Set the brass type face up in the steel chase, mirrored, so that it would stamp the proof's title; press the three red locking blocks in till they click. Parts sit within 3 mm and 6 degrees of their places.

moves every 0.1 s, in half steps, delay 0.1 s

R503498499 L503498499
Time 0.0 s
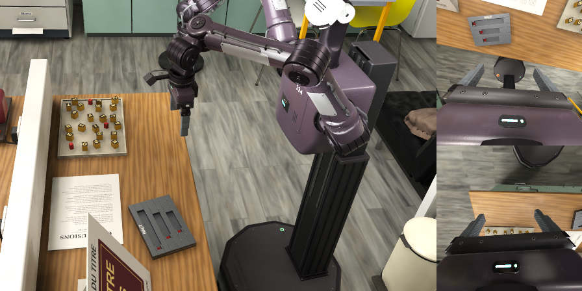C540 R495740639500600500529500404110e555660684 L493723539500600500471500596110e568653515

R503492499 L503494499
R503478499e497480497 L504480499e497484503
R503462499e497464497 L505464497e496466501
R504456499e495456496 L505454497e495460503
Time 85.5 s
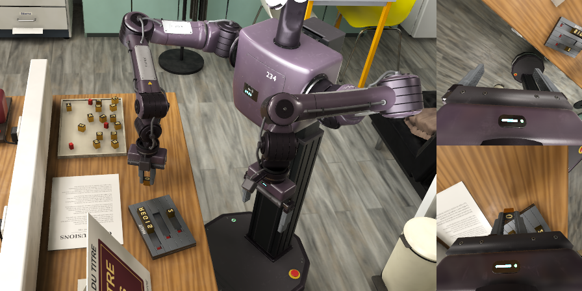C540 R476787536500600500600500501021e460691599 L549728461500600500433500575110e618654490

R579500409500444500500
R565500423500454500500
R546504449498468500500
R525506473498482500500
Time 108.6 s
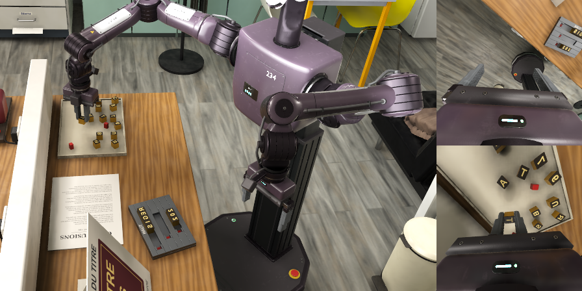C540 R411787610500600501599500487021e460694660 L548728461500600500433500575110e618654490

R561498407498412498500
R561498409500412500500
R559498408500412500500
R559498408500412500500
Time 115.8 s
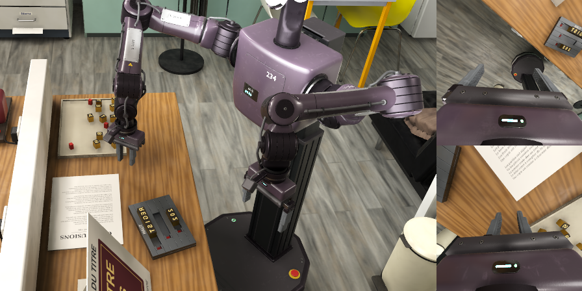C540 R450788571500600499412500547033e454691640 L549728461500600500433500575110e618654490

R457500610502542500500
R460502602500538500500
R468506583500530500500
R477506562502522500500e516508538
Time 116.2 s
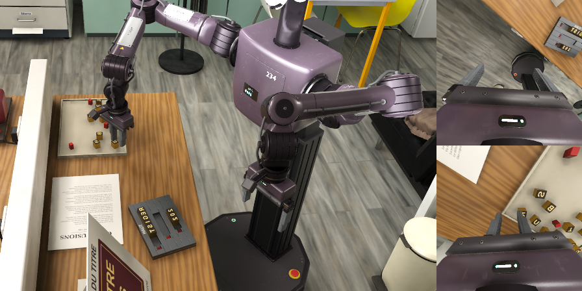C540 R441789593501600499428501570033e460696660 L549728461500600500433500575110e618654490

R488508535502512502500e508500517
R496508514
R500506502500502500500
R502504500
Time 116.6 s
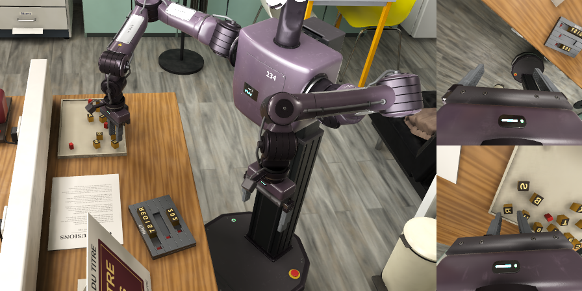C540 R439791597500600500433500574033e461696663 L549728461500600500433500575110e618654490

hold
hold
hold
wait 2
R502498496
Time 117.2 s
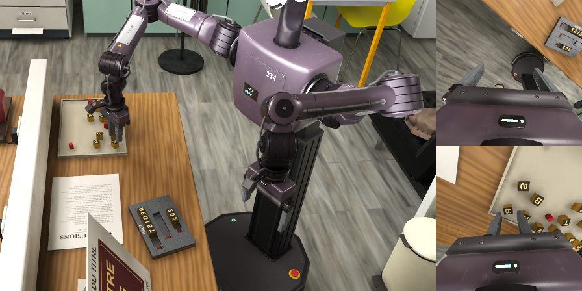C540 R439791597500600500433500574033e461696663 L549728461500600500433500575110e618654490

hold
hold
hold
R502508500
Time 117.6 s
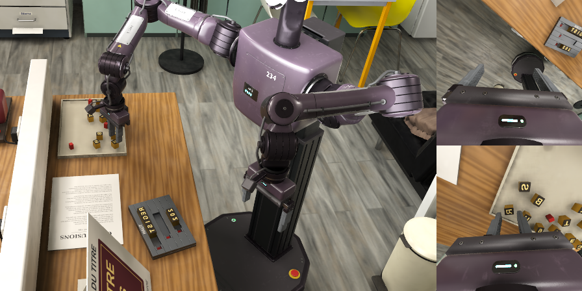C540 R439791597500600500433500574033e461696663 L549728461500600500433500575110e618654490

R502518498
R502520498
R502520500
R502516500
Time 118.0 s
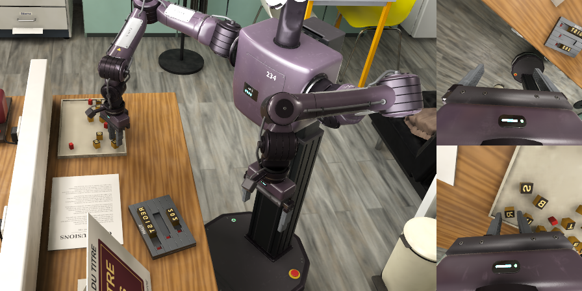C540 R439795596500600500433500574033e460697661 L548728461500600500433500575110e618654490

R502510500
R502504500
hold
hold
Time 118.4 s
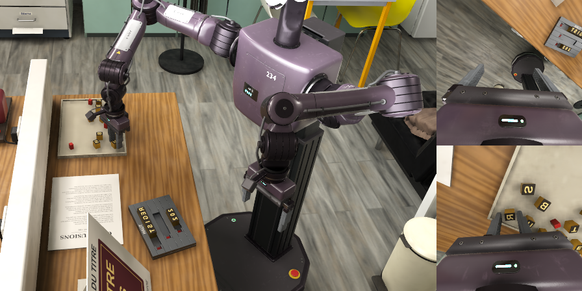C540 R439797596500600500433500574033e460697661 L549728461500600500433500575110e618654490

R502498502500498500467
hold
hold
hold
hold
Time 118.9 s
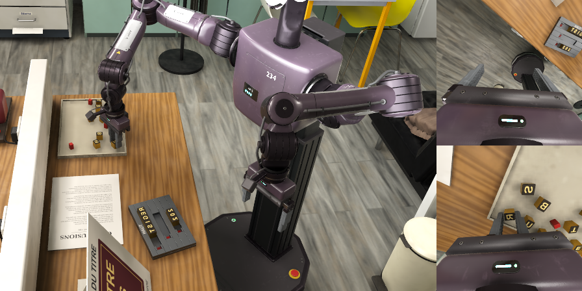C540 R439797596500600500432500574022e460697661 L549728461500600500433500575110e618654490

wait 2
R502490500
R502480500
R502468500
R502462498500502500500
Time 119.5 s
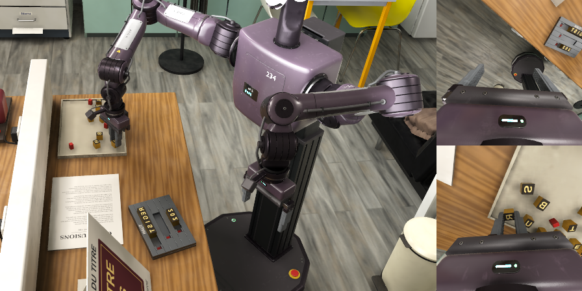C540 R439794596500600500432500574021e460697662 L548728461500600500433500575110e618654490

R507464489500508500500
R513470473500514500500
R524480447502526500500
R535492422502540500500
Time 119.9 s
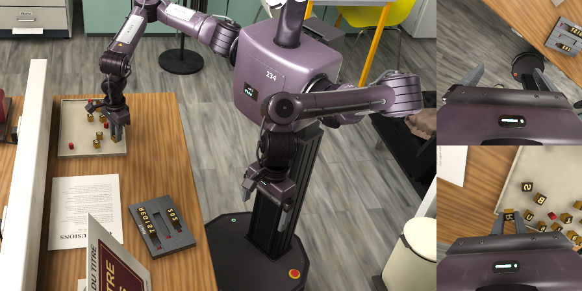C540 R440788593500600499437501577021e460695661 L549728461500600500433500575110e618654490

R544498402500550500500e473484406
R547498393500556500500
R549496389500558500500
R551498389498558500500
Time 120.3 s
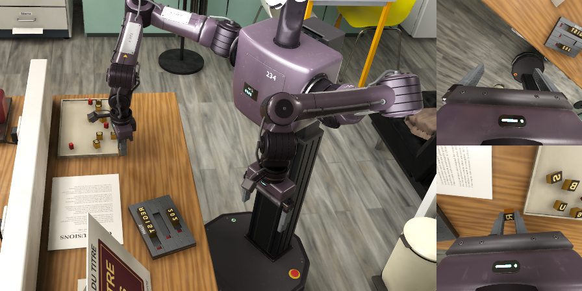C540 R450787570500600501473499596021e454692636 L548728461500600500433500575110e618654490

R549498389498558502500e504490382
R547498389500558502500e515486377
R547496389500558500500e522498384
R549498391498560500500e531500387
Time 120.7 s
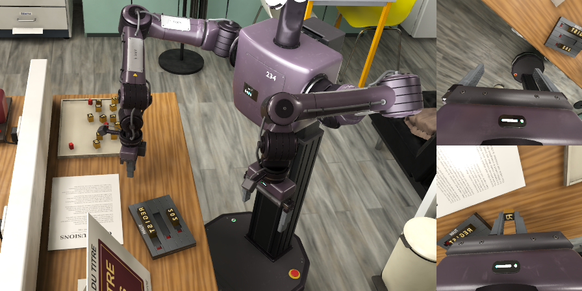C540 R461787545500600501517499599021e456691610 L549728461500600500433500575110e618654490

R547498389498560502500e541506388
R547498391500558500500e549516393
R549498391500558500500e563512393
R547498391498558502500e577512392
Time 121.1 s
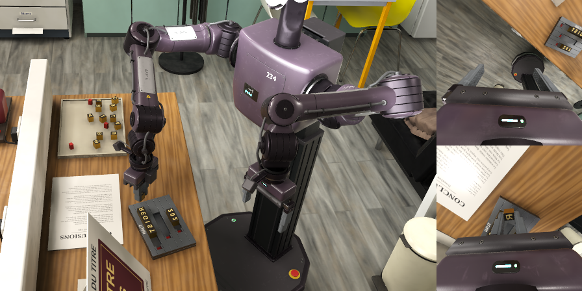C540 R471787520501600501559499581021e467693586 L549728461500600500433500575110e618654490

R544498397498554502500
R541500408498550500500
R530502433498538500500
R517506458498524502500
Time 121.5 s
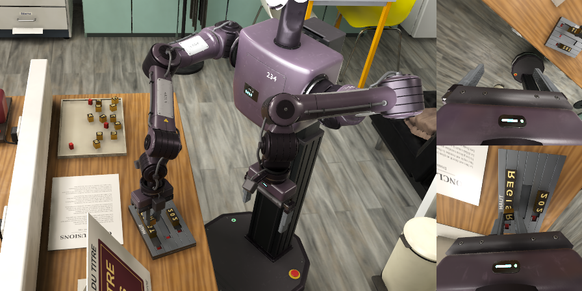C540 R481788497500600501586499552021e485698568 L549728461500600500433500575110e618654490

R508506481498512500500
R502506496500504500500
R500506504
R501504506
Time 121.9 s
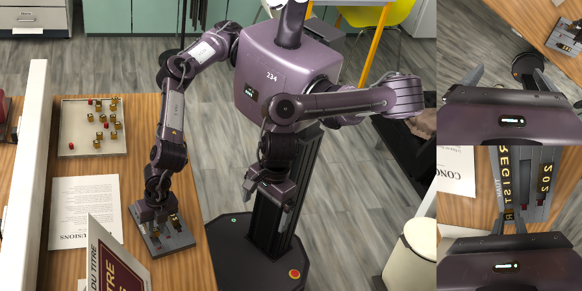C540 R482789493500600500590500545021e490701564 L549728461500600500433500575110e618654490

hold
hold
hold
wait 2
R499498508
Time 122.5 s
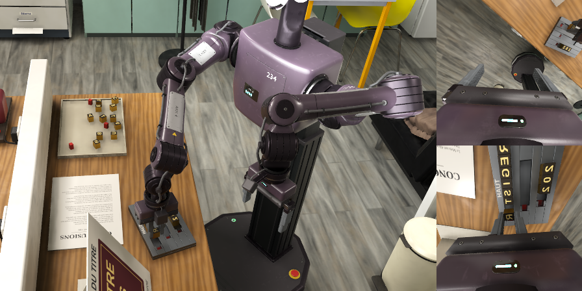C540 R483790493500600500589500545021e490701565 L549728461500600500433500575110e618654490

R499498510
hold
hold
hold
R501504506
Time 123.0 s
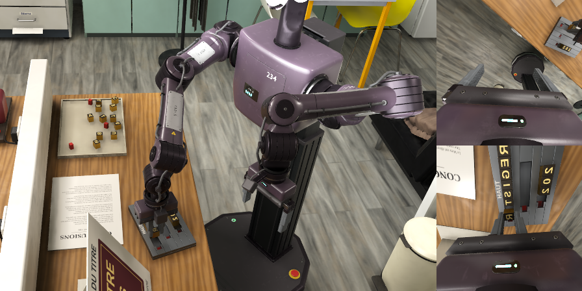C540 R482790493500600500589500545021e489701565 L549728461500600500433500575110e618654490

R501510506
R501514506
R499516506
R499518508
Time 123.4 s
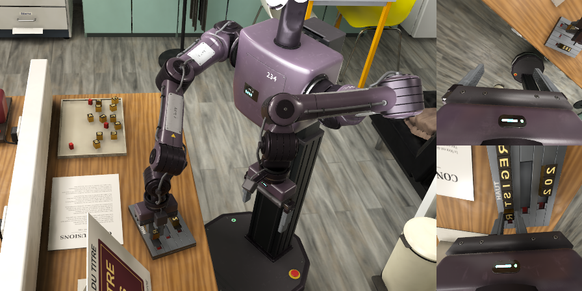C540 R482793494500600501589500545021e489703565 L549728461500600500433500575110e618654490

R501516508
R499512508
R499510508
R499506508
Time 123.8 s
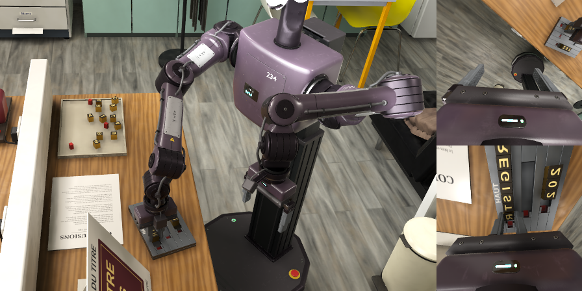C540 R482797494500600500589500545021e489705565 L549728461500600500433500575110e618654490

R501502506
hold
hold
R501500506500500500512
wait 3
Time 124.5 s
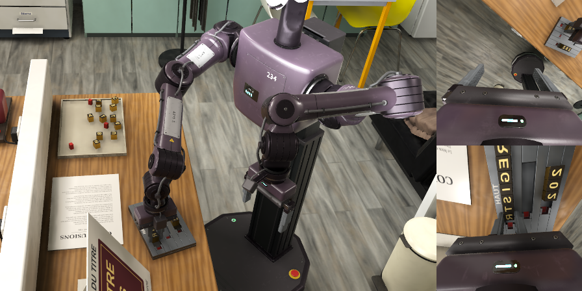C540 R482797494500600500589500545022e488705565 L549728461500600500433500575110e618654490

hold
hold
R502492504
R502484504
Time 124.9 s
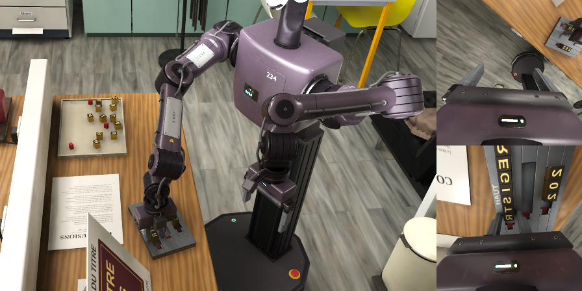C540 R482797494500600500589500545033e488705565 L549728461500600500433500575110e618654490

R499472506
R497460510
R489456523498498500500e471464521
R478462548500496500500e451454539
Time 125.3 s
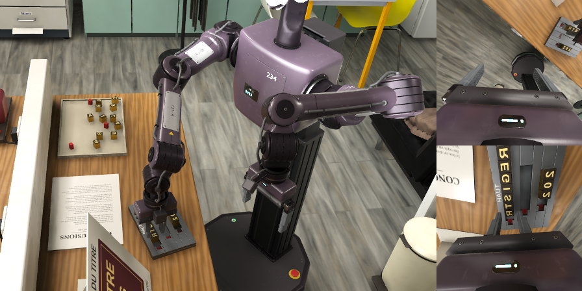C540 R482790495500600500589500545033e487702566 L549728461500600500433500575110e618654490

R463474576500494500500e432460560
R450486601500492500500e420472583
R442496616500490498500e422482596
R440498620500488498500
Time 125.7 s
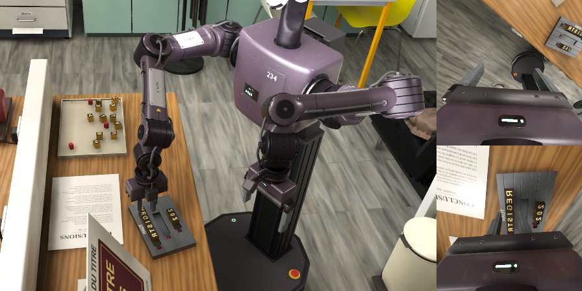C540 R470786516500600500586500551033e467692587 L549728461500600500433500575110e618654490

R439500622500488500500
R439500624502490500500
R439498622502490500500e467486605
R439498622500488500500
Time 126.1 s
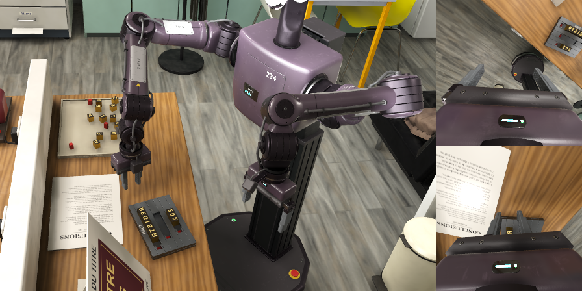C540 R457786543500600500582500558033e456689612 L549728461500600500433500575110e618654490

R437498621500488500500
R437500621500490498500
R439500622502490500500
R439500622502490500500
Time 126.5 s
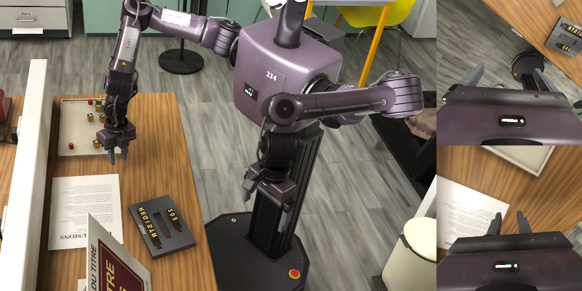C540 R444786566500600499577500564033e454689632 L549728461500600500433500575110e618654490

R440498620500488500500
R440498620500488500500
R439498622502490500500
R437500621502490500500
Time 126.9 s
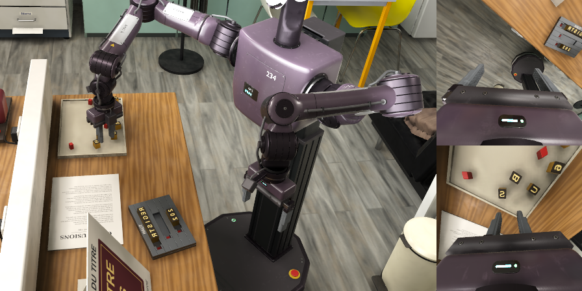C540 R429786596500600500571500571033e460693659 L549728461500600500433500575110e618654490

R438500619500488502500e527516558
R439498620500488502500e528512552
R440498616500490500500
R442500614502490500500
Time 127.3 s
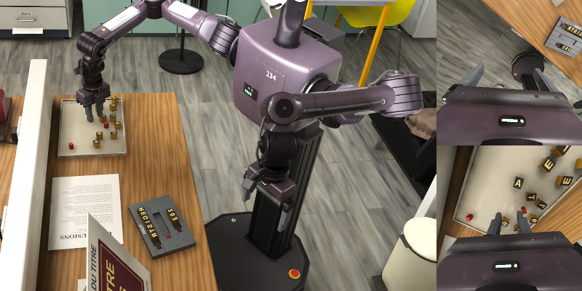C540 R417786619500600499565500576033e465696670 L548728461500600500433500575110e618654490

R452502601502490502500
R461504576502492502500
R476506550
R489506523
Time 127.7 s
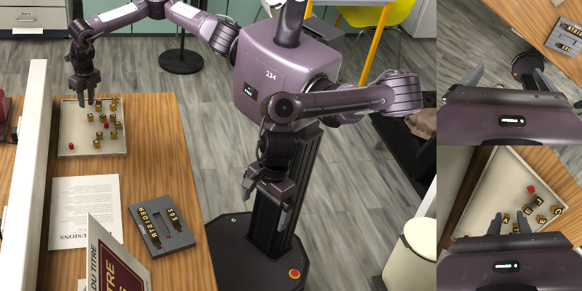C540 R406788640500600500560500580033e468699675 L548728461500600500433500575110e618654490

R497506506
R502504500
R504502500500498500500
hold
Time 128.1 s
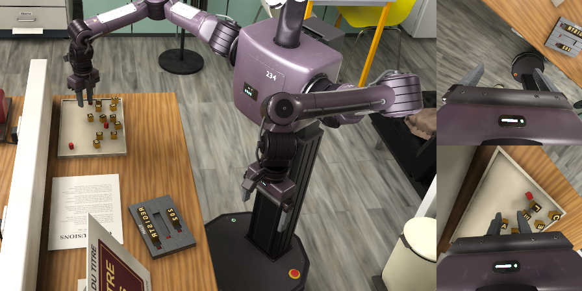C540 R405789641500600500560500580033e468699674 L548728461500600500433500575110e618654490

hold
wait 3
R504496496
R505496495
hold
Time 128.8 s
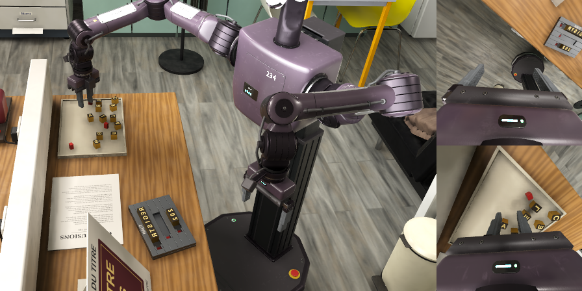C540 R405789641500600500559500580033e468699674 L548728461500600500433500575110e618654490

R504498498
hold
hold
hold
B503506493
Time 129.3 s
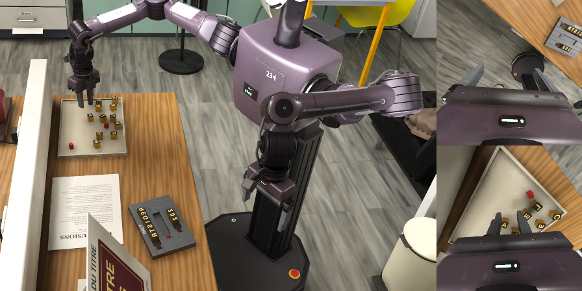C540 R406789640500600500559500580033e468699674 L548728461500600500433500575110e618654490

B509518478
B516532460
B521542448
B524547443
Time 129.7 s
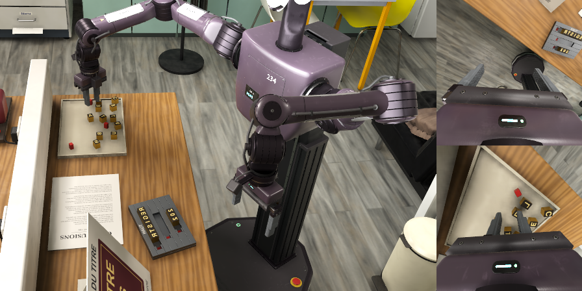C540 R414789646500600500568500573033e480699672 L537728452500600500442500581110e609654473

B524546444
B520540452
B514528465
B507513482
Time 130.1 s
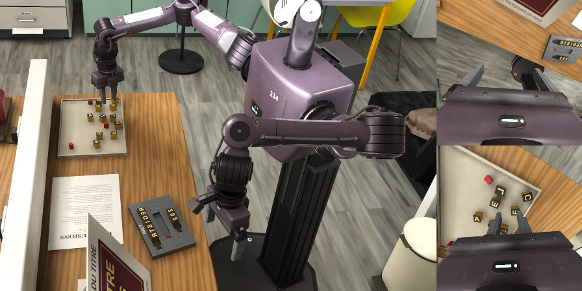C540 R427789648500600500577499564033e493699668 L522729440500600500453500588110e597654454

hold
hold
hold
hold
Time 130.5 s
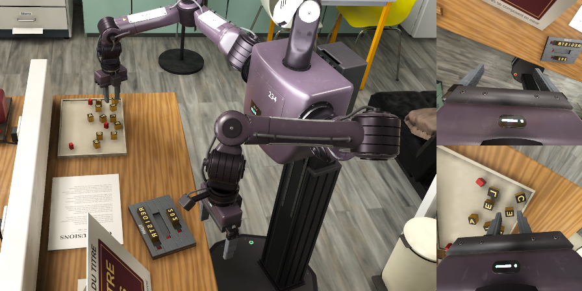C540 R428789651500600500578500562033e497699667 L520728441500600500455500589110e594654451

hold
hold
hold
hold
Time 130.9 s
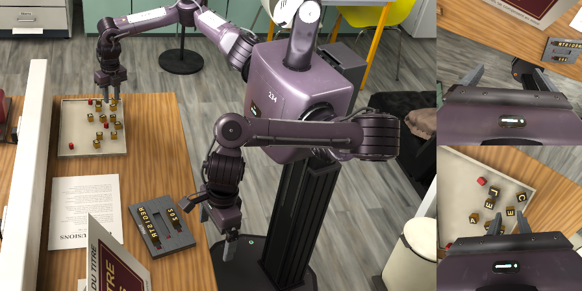C540 R428789650500600500578500562033e497699667 L519728440500600500455500589110e594654450

hold
hold
R504496499
R506494499
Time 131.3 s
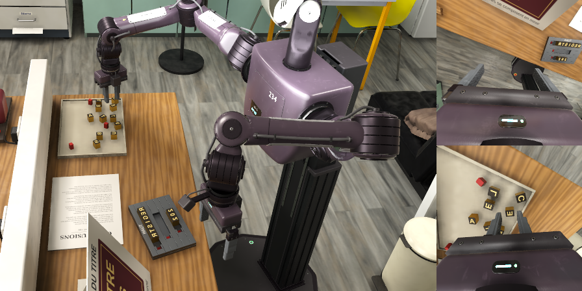C540 R428789650500600500578500562033e497699667 L519728440500600500455500589110e594654450

R506492499
hold
R504496499
hold
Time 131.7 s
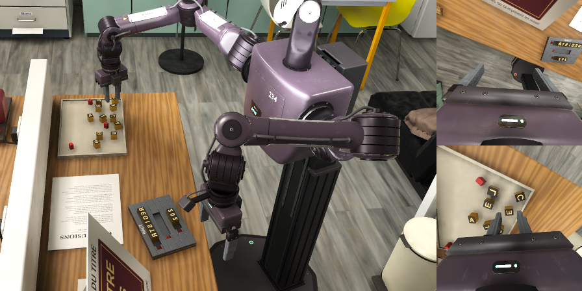C540 R429788650500600500578500562033e497699667 L519728440500600500455500589110e594654450

R502500500
R502506500
R504510499
R504510499
R504506499
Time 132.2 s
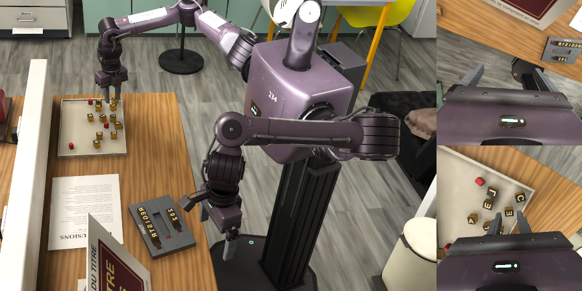C540 R428790650500600500578500562033e497699667 L519728440500600500455500589110e594654450

R502502500
hold
hold
R502506498
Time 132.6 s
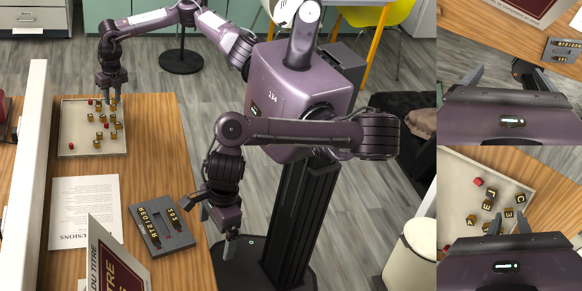C540 R428791650500600500578500562033e497700667 L519728440500600500455500589110e594654450

R500514498
R502518500
R502518500e492510497
R504516499
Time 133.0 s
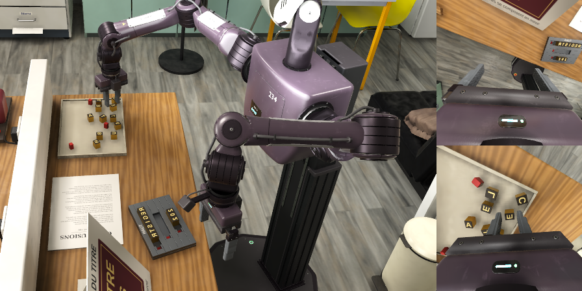C540 R428795650500600500578500562033e496701666 L519728440500600500455500589110e594654450

R504510499
R502502498
hold
hold
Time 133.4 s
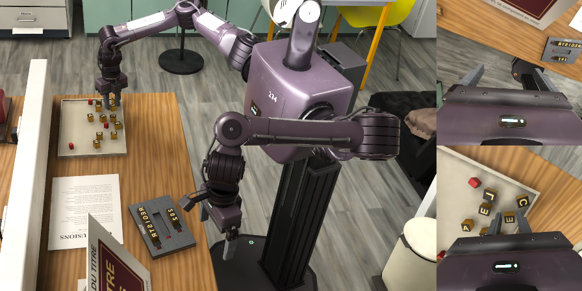C540 R428797650500600500578500562033e496701666 L519728440500600500455500589110e594654450

R502498500500500500467
hold
hold
hold
hold
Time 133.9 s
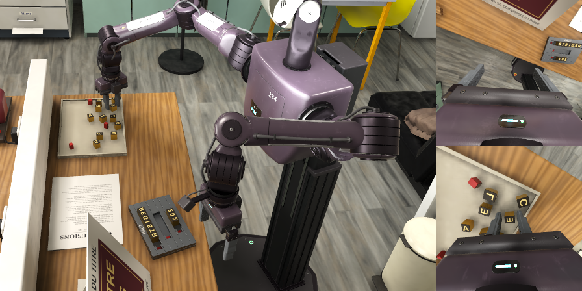C540 R428797650501600500578500562022e495701666 L519728440500600500455500589110e594654450

hold
R504496499
R504488499
R502478500
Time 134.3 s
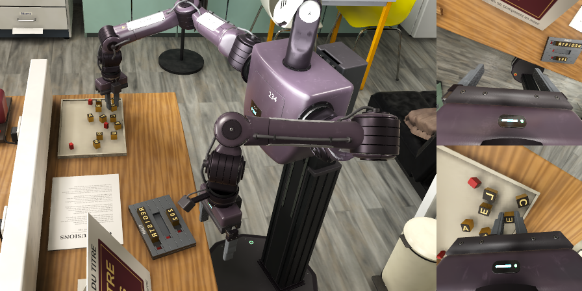C540 R428796650501600500578500562021e496701666 L519728440500600500455500589110e594654450

R502468498
R503460495500498500500
R508462485500492500500
R514468470500484500500
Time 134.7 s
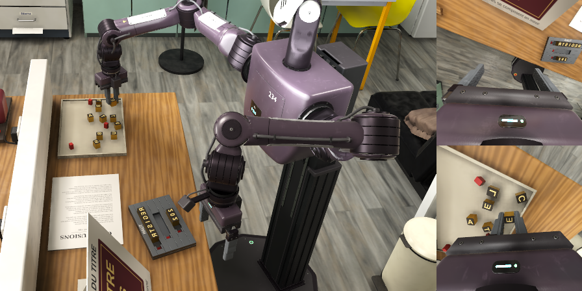C540 R428790650500600500577500563021e497701667 L519728440500600500455500589110e594654450

R523480438500468500500
R533490408500452500500
R542496387500442500500
R547498376500436500500
